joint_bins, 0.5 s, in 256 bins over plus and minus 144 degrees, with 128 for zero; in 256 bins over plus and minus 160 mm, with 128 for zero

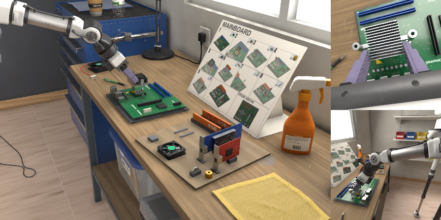R joints -93 103 105 110 -85 -38 159, 729 299 891, 58 -1 -82, -2 -100 0, 57. Torso joints 627. Base. Camera 284 -861 1363, 40 80 -44, 89 -45 -1

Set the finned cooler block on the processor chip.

129 127 130 128 131 130 127 120 128 128 128 128
